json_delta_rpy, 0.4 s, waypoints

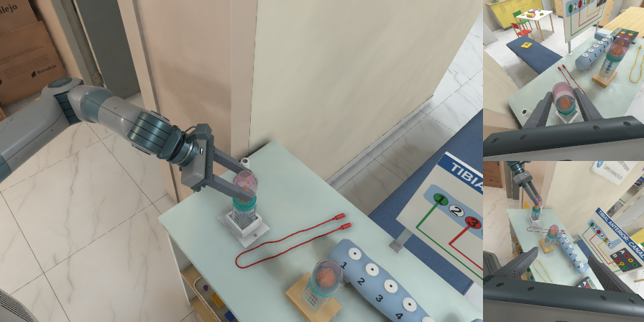R 400 -476 355, 69 43 -59, 68 -67 30, 128. L 610 -20 192, 52 -52 -68, -71 -71 1, 57. Base. Camera 254 -329 878, 46 42 -79, 69 -72 2

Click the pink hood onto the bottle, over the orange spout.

{"right": {"position": {"x": 0.0, "y": 0.3, "z": 0.1}, "rotation": {"roll": -0.1, "pitch": -0.1, "yaw": 0.0}}, "left": {"position": {"x": 0.5, "y": -0.4, "z": -34.8}, "rotation": {"roll": 0.3, "pitch": 0.5, "yaw": 0.0}, "grip": 0.37}}
